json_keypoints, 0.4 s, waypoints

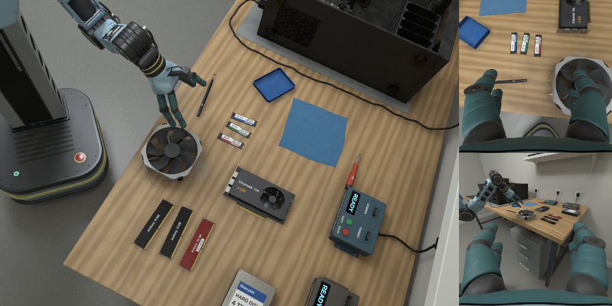R 487 -118 198, 10 99 -10, 100 -10 1, 112, tips 19 -66 131, 19 66 131, -19 66 131, -19 -66 131. L 372 484 109, 36 49 -79, 76 -65 -6, 112, tips 19 66 131, 19 -66 131, -19 -66 132, -19 66 131. Camera 881 297 987, -35 25 -90, 33 93 13
{"right": {"points": [475.2, -236.9, 210.9, 421.4, -111.7, 197.5, 552.5, -124.6, 199.0], "thumb": [18.6, -65.8, 131.2], "index": [18.6, 65.7, 131.2], "middle": [-18.6, 65.7, 131.2], "ring": [-18.6, -65.7, 131.2]}, "left": {"points": [329.3, 425.2, 204.8, 422.1, 441.6, 105.5, 322.1, 526.9, 113.4], "thumb": [18.5, 66.0, 131.1], "index": [18.6, -66.4, 130.8], "middle": [-18.6, -65.6, 131.6], "ring": [-18.6, 66.0, 131.1]}}

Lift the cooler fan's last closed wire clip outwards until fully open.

{"right": {"points": [475.3, -236.7, 210.7, 421.7, -111.5, 197.2, 552.7, -124.4, 198.9]}, "left": {"points": [308.4, 449.1, 202.1, 398.0, 467.4, 100.3, 297.5, 551.6, 112.1], "thumb": [18.5, 66.1, 131.0], "index": [18.6, -66.2, 131.0], "middle": [-18.6, -65.0, 131.5], "ring": [-18.6, 66.2, 131.0]}}
